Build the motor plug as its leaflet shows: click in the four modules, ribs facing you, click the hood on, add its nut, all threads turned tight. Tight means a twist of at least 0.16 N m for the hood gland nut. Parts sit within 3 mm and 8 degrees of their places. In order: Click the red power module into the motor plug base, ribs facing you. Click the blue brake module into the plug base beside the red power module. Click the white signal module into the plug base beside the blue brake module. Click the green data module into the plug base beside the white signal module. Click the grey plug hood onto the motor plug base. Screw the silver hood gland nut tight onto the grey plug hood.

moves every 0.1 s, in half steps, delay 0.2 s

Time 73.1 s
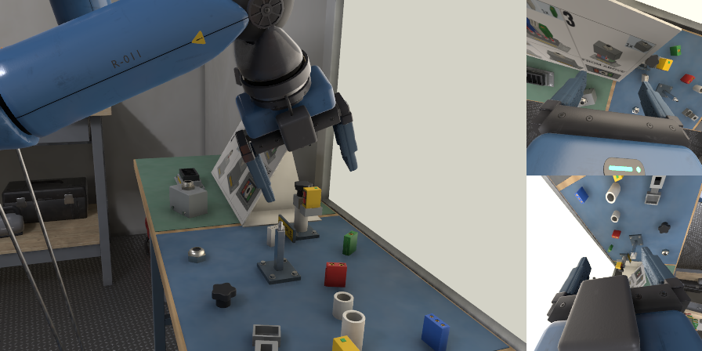C517 R516541386531584545408538493094e424515341 L503544505518598508538501408094e432514456

hold
B501499505
B503498517
B506496533
B509494548
B512492558
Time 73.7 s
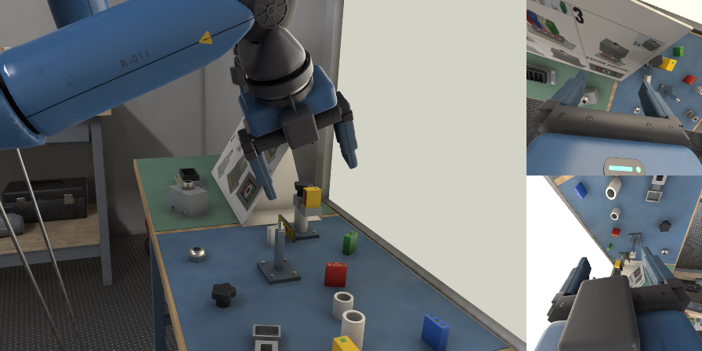C517 R517540389530584546408538490094e425515341 L500544508518598509541501409094e431514457

B513492565
B513492567
B512492564
B511493557
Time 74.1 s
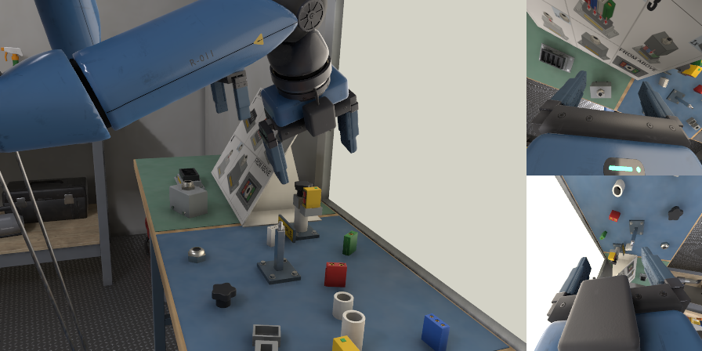C517 R521541409521584551412538473094e438515344 L482544523516598512557501418094e424514459

B509495546
B506497532
B502498515
hold
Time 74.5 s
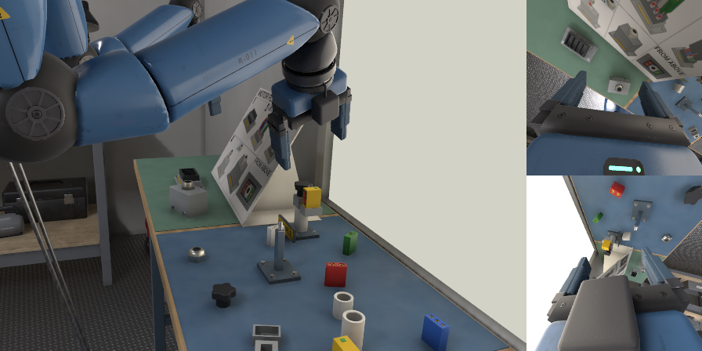C517 R521541427512584553417538459094e451515350 L464544533514598514570500428094e417514460

hold
hold
hold
hold
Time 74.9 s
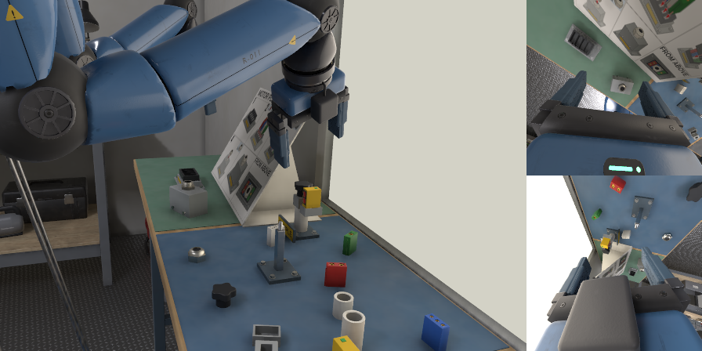C517 R520540428512584553418538458094e452515351 L462544533514598515571500429094e415514461

hold
R500506500 L500506500
R499516498e500518500 L499516498e500518500
R499530498e501536502 L499530498e501534502
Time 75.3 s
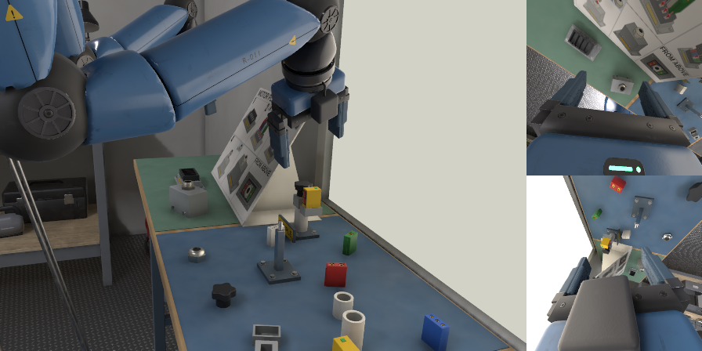C517 R520541428512584553418538458094e452515351 L462544533514598515571501429094e415514460

R500542500e500542500 L500542500e500542500
R501552502e497540499 L501552502e498540496
R500548500e497540499 L500548500e498540496
R500540500e500540500 L500540500e500540500
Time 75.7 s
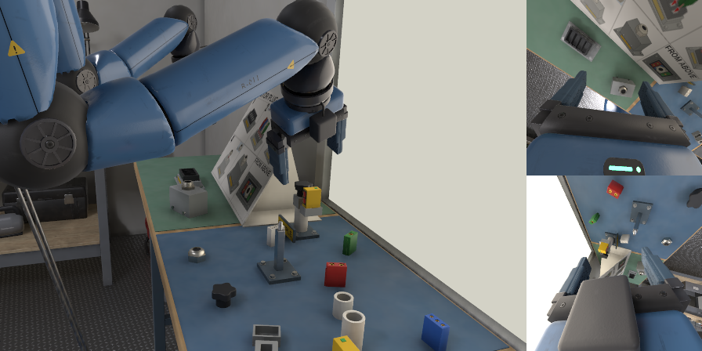C517 R520549428512584553418538458094e452521351 L462552533514598515571501429094e415520460

R500538500e500540500 L500538500e500540500
R500538500e500540500 L500538500e500540500
R499536498e500540500 L500536500e500540500
R500538500e500540500 L500538500e500540500
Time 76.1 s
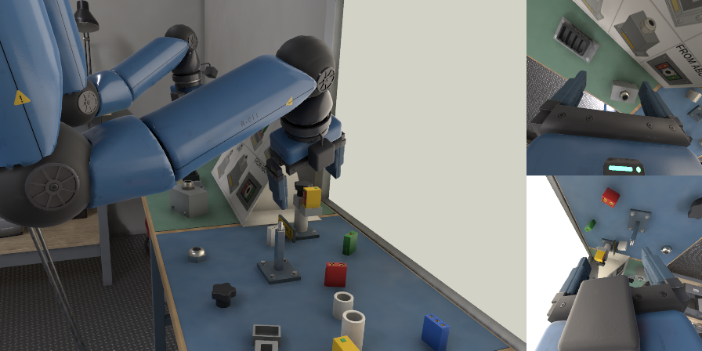C517 R520559428512584553418538458094e452530351 L462562533514598515571501429094e415529460

R500538500e500540500 L500538500e500540500
R500530500e503540501 L500530500e501540502
R500516500e504530503 L500516500e502528504
hold
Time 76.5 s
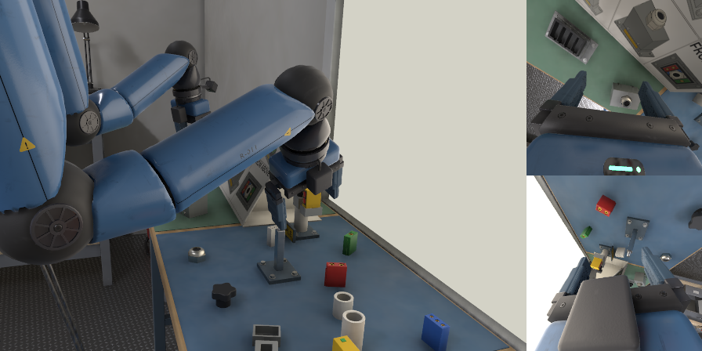C517 R520567428512584553418538458094e452539351 L462571533514598515571501429094e415538460

hold
hold
hold
L499500498
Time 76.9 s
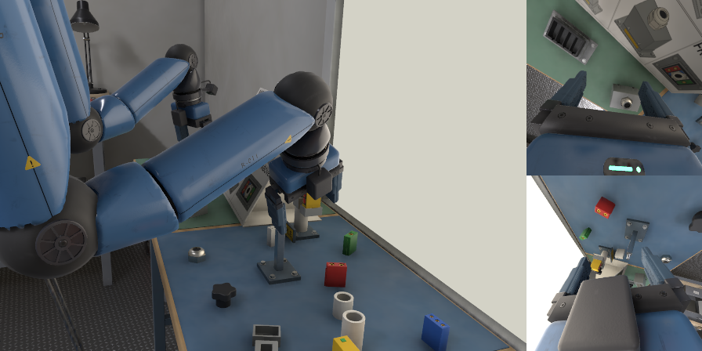C517 R520568428512584553418538458094e452543351 L462572533514598515571501429094e415542461

R504502494498498496500 L502496495502504499500
R511504486494494492489 L508492489504512500500
R523508473488484484500 L517488476508526503500
R536512460481476474475 L527484465512540503492
R549516445468466462500 L535482454519554502500
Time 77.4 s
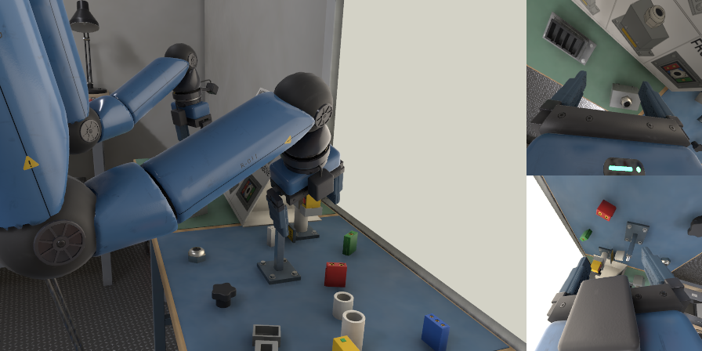C517 R521569427513585552420540455094e452543351 L463571532515598516568502427094e415542460

R556520437460454455465 L541484447523564502486
R559520434454446456500 L541488442524572504500
R560520431450440457500 L543490441525576506494
R560520431454434465500 L543494446524576508500
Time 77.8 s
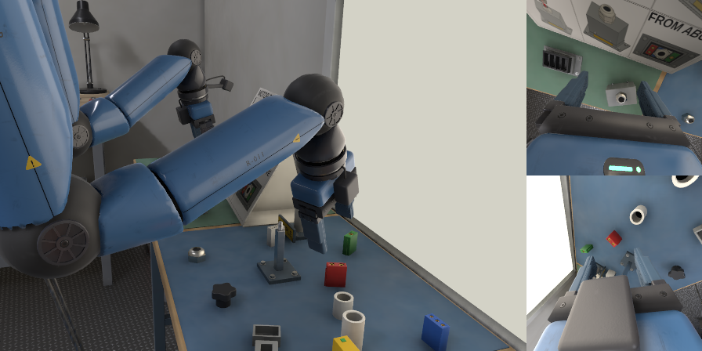C517 R532572416524589537447545428063e454542351 L471567523520595522534514407081e413543453

R561520433456430473500 L540498449522576509495
R560520435462434481500 L537498449523576511500
R554518438469442486500 L535498449521578512500
R544516448476454492500 L535500452520578515500
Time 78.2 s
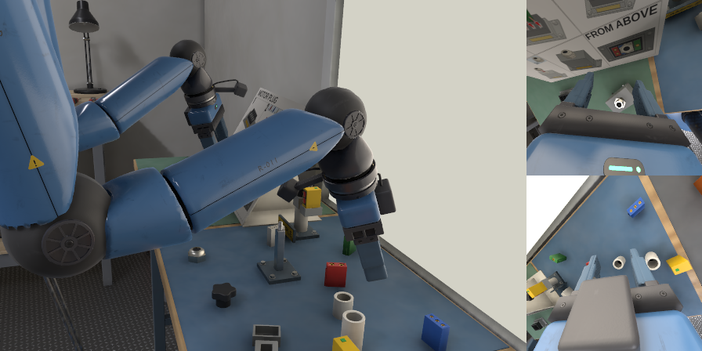C517 R545577400535591520501522402057e456542351 L480566510528592526477533408070e408544447

R533512462484468494500 L534500455520576515492
R522506476489480496500 L532500456522576514500
R512504488495490498500 L532500456522576514494
R505500496 L532500456522576514500
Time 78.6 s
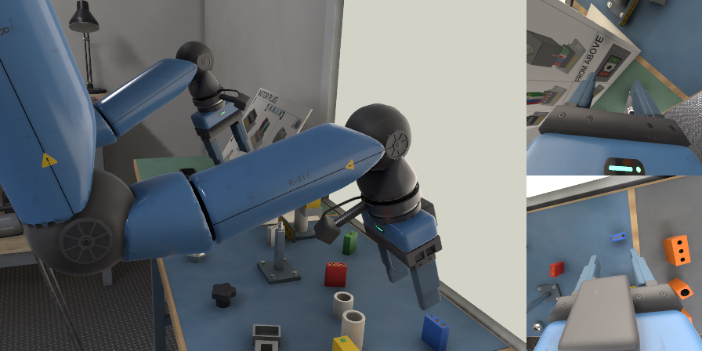C517 R555580389535592516536503407057e461541350 L487566499533592523428540444062e407544445

L532498456522578514500
L533500457524578513500
L531500458525576510500
L531500458525576510500
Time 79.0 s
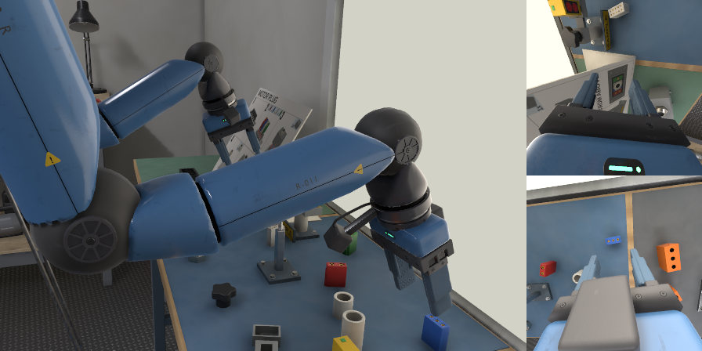C517 R557581387535592516540500409057e462541350 L495566489536592519407536502056e408544445

L533500457525578510500
L534498459525576510500
L534498459526576507500
L534500459526576507500
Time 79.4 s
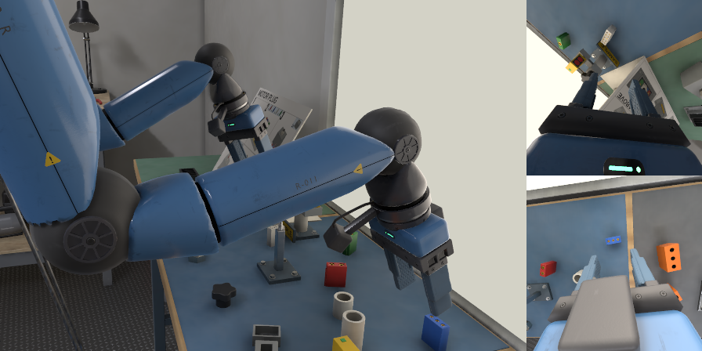C517 R557581387535592516540500409057e462541350 L502566480538591515423522560056e411544446

L535500458528576507500
L537500457528576507500
L537500457528576507500
L537502457527578505500
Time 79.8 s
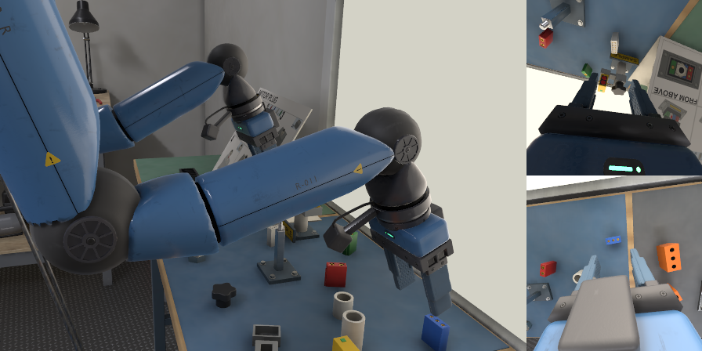C517 R557581387535592516540500408057e462541350 L510566471540591511469502595056e415543446

L536504456523578507500
L535506454518576509500
L535510454514576511500
L535514452507576514500
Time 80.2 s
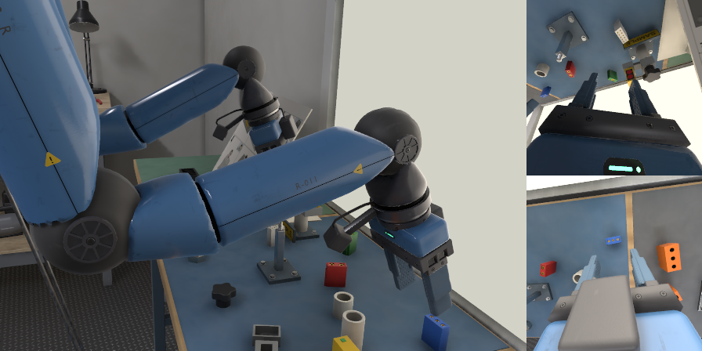C517 R557581387535592516540500408057e462541350 L518566461540591505527482595056e421543446

L534518450499574516500
L532522451493574517500
L530526452488572517500
L528530453485568514500
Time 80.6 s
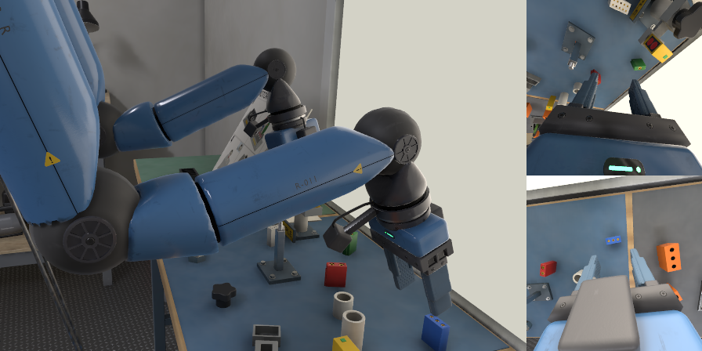C517 R557581387535592516540500408057e462541350 L526570450529595490576483563056e433539447

L527532456481562511500
L522530463483550506500
L517526472486538503500
L511518481492524502500
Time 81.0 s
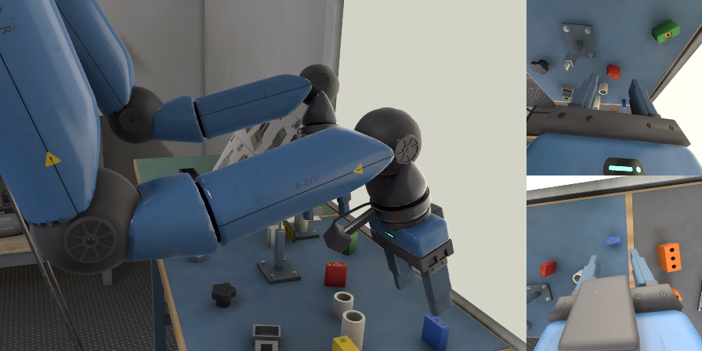C517 R557581387535592516540500408057e462541350 L532576440507595469599498517056e449532449

L506508490496512500500
hold
hold
hold
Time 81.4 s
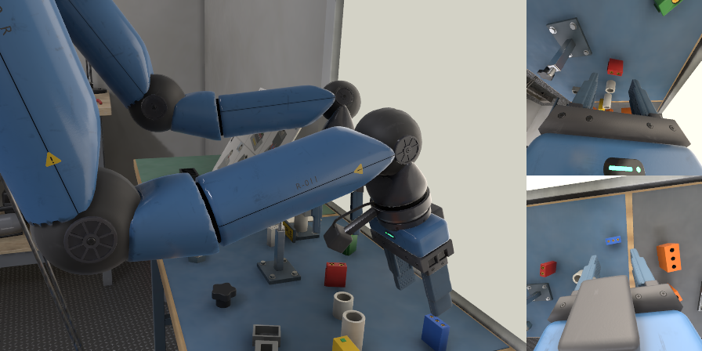C517 R557581387535592516540500408057e462541350 L535581435498592461600500496056e456528449

hold
L500500500
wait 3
L500518491
L501536484
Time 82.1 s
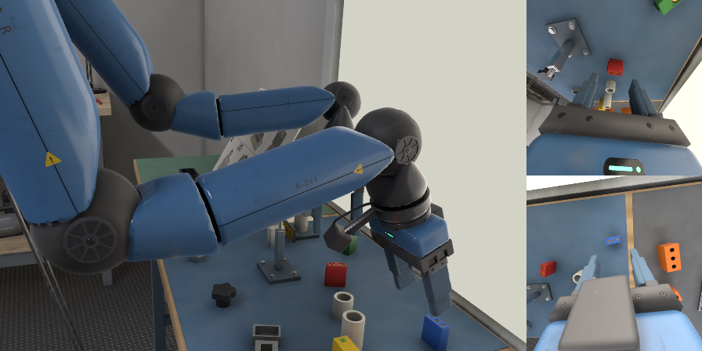C517 R557581387535592516540500408057e462541350 L535581435499592461600500496056e456528449

L500550478
L499556476502502499500
L499548480
L500532487
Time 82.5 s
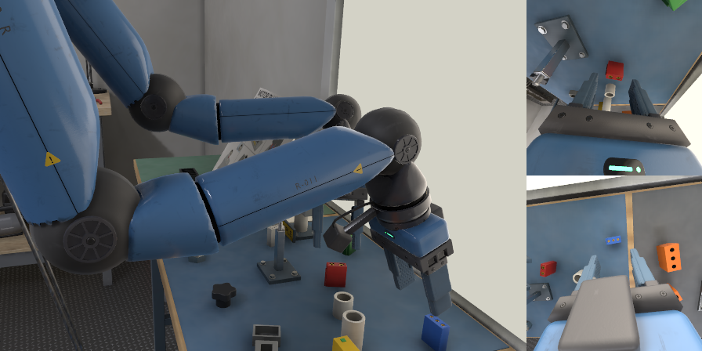C517 R557581387535592516540500408057e462541350 L535588432498592461600500496056e457528448

L499514494
hold
hold
L500500500500498500460
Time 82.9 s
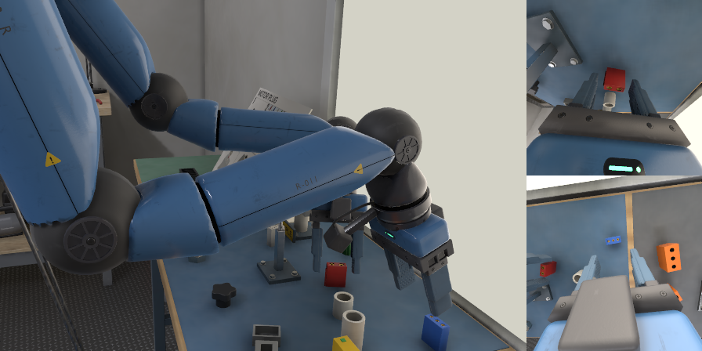C517 R557581387535592516540500408057e462541350 L535595429498592462600500495056e458527447

L500500500500498500460
L500500500500500500460
L500498500500500500460
L500498500500500500460
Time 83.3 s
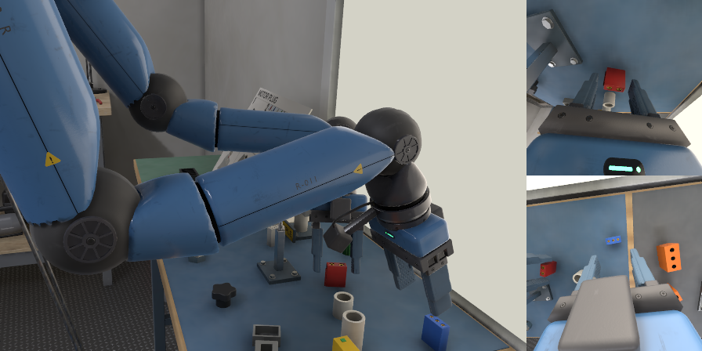C517 R557581387535592516540500408057e462541350 L535595429499592462600500496048e457527447

hold
hold
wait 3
R508516503
R517536507
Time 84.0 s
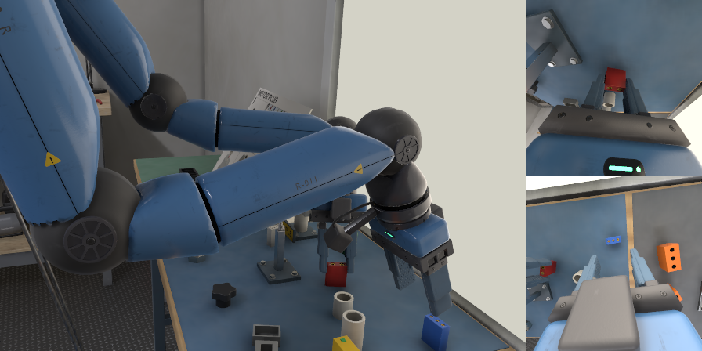C517 R557581387535592516540500408057e462541350 L535595429499592462600500496035e457527447

R521550512
R523556511
R520548508
R512532506
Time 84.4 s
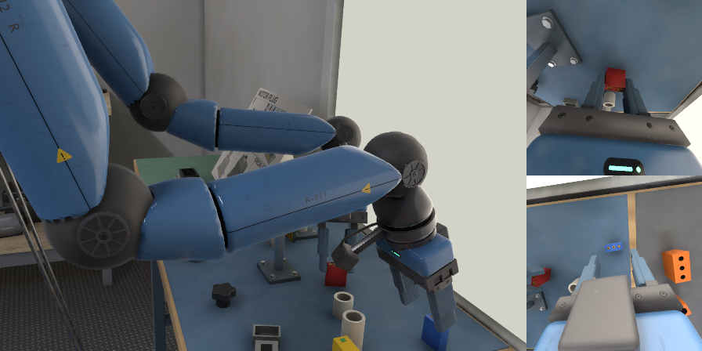C517 R560589389535592516540500408057e465540351 L535595429499592462600500496035e457527447

R504514503
R500502500
hold
R500498500500500500460
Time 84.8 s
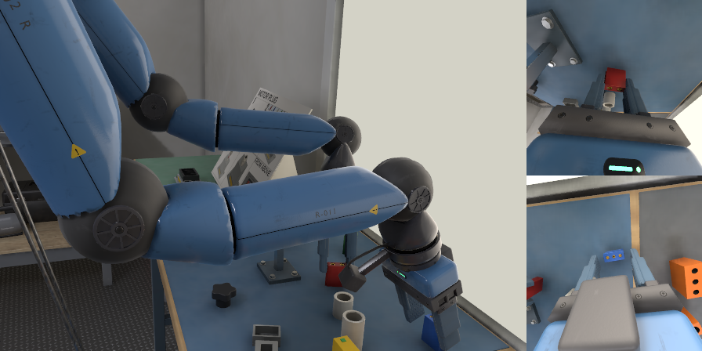C517 R563596390535592516540500408057e468539352 L535595429499592462600500496035e457527447

R500500500500500500460
R500500500500500500460
hold
R500498500
R500498500500500500460
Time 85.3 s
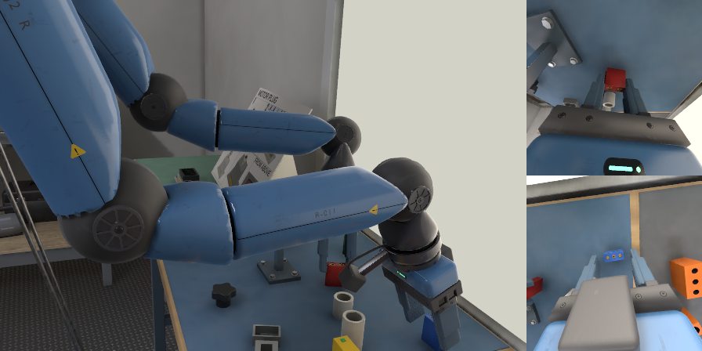C517 R563596390535592516540500408057e468539352 L535595429499592462600500496035e457527447

R500498500500500500490
R500500500500500500490
R500500500499500498490
hold
R500498500500500500500
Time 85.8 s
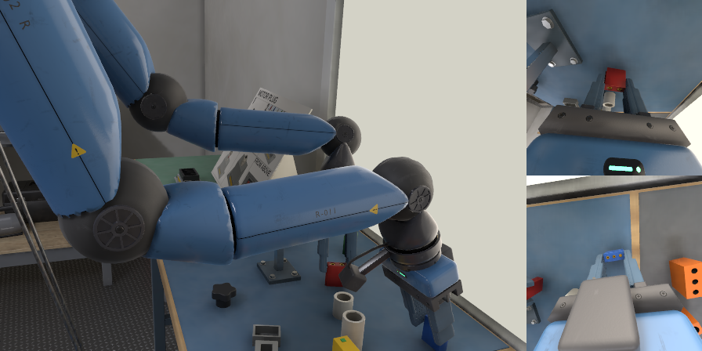C517 R563596390535592516540500408035e468539352 L535595429499592462600500496035e457527447

hold
hold
hold
hold
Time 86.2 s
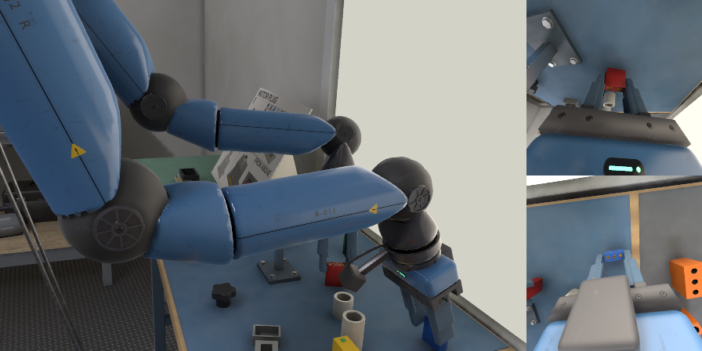C517 R563595390535592515540500409035e468539352 L535595429499592462600500496035e457527447

R496492500 L498494501
R490482503500498500500 L498484501
R477468507497492499500 L500466500504500494500
R462456509496486495500 L500452504511498486500
R441448515492474493500 L496438511520496477500
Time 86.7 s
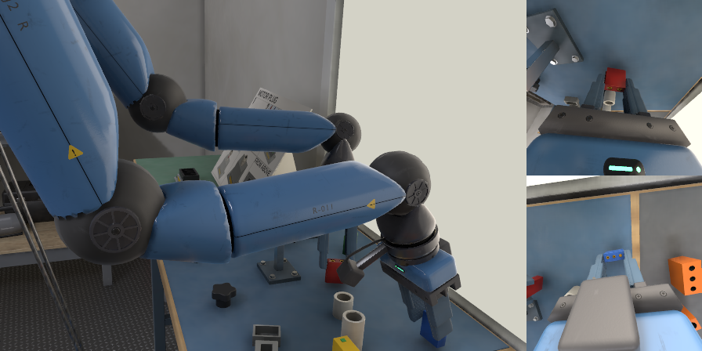C517 R562593391535592516542500409035e467539352 L535593429499593462600499496035e457528447

R422442522489462492500 L488430517526496467500
R407440528487450491500 L476430527532494460500
R397442530485440492500 L461436539534494461500
R391444533485436492500 L445446547532496469500
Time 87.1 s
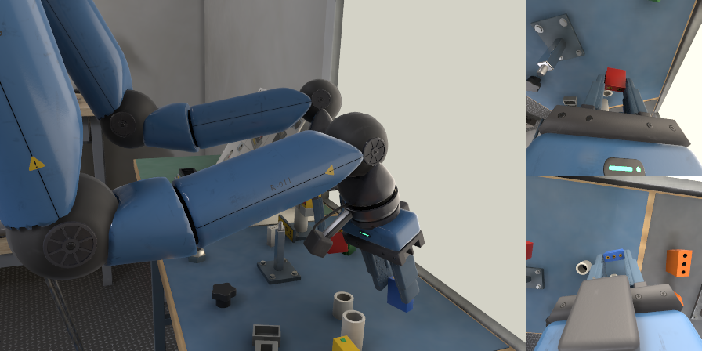C517 R547581394537591518561491421035e457542350 L534579432520596478598479497035e446534444

R393446532486434494500 L432456553525498479500
R399450529487440495500 L428468553517498489500
R408454527488448494500 L432476548512500497500
R425462523491460495500 L443482539
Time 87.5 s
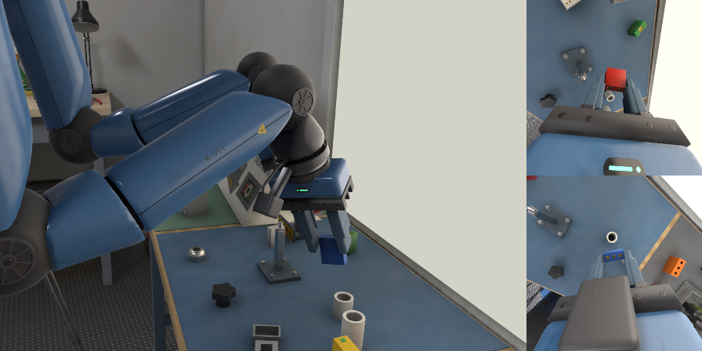C517 R524568401533591524589479460035e445544345 L521568443540592499591460493035e425542443

R443472516495472498500 L457488530504500503500
R465482510497484499500 L474494519
R481492507499492498500 L486498509
R493496503
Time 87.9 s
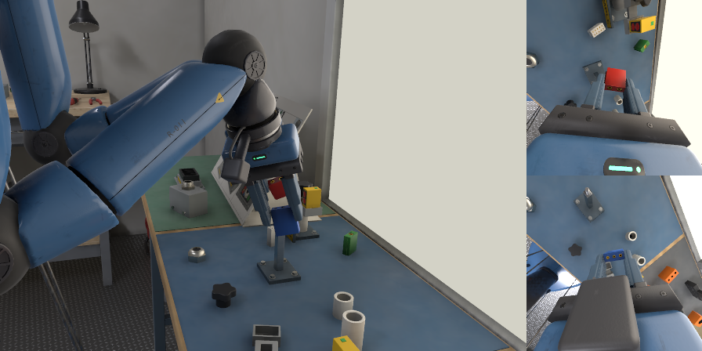C517 R509561405529592527596474486035e440544342 L509564451540591503591460492035e414544444

hold
L500498500
hold
hold
L500500500
